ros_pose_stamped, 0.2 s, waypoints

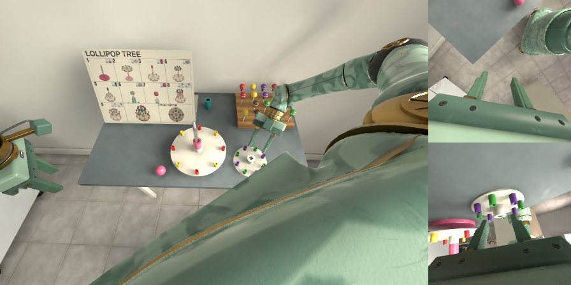R 277 -354 60, -31 67 -67, -91 -42 0, 46. L 432 219 233, 0 0 -100, -100 -2 0, 48. Base. Head -33 60. Camera 103 -37 638, 42 -28 -86, -55 -83 0
right_pose: {position: {x: 0.2768, y: -0.3538, z: 0.0599}, orientation: {x: -0.769, y: 0.494, z: 0.342, w: 0.218}}
right_gripper: {position: 0.0460}
left_pose: {position: {x: 0.4324, y: 0.2193, z: 0.2333}, orientation: {x: 0.715, y: -0.700, z: 0.001, w: 0.001}}
left_gripper: {position: 0.0480}
base: {forward: 0.0000, left: 0.0000, turn_left: 0.000}
head: {pan: -0.583, tilt: 1.040}

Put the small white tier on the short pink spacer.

right_pose: {position: {x: 0.2698, y: -0.3372, z: 0.0449}, orientation: {x: -0.770, y: 0.494, z: 0.341, w: 0.216}}
right_gripper: {position: 0.0560}
left_pose: {position: {x: 0.4330, y: 0.2199, z: 0.2332}, orientation: {x: 0.714, y: -0.700, z: 0.007, w: 0.006}}
base: {forward: -0.0002, left: -0.0004, turn_left: 0.000}
head: {pan: -0.580, tilt: 1.041}
